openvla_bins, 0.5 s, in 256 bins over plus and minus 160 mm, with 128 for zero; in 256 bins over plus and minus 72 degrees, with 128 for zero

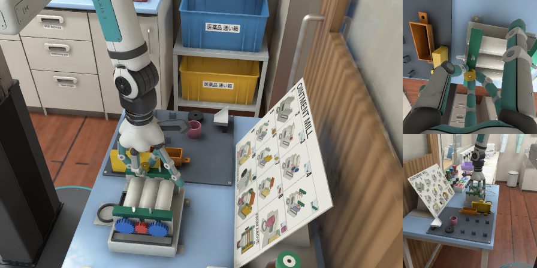R -138 76 898, -4 75 66, -77 40 -50, 20, tips 0 -18 147, 100 -32 140, 13 12 147, -7 17 146, -100 -33 140. Base. Camera 776, 4 -75 -66

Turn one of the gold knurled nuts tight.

128 128 127 125 198 190 7 128 128 128 128 128 128 127 128 128 126 126 127 128 128 128 128 128 128
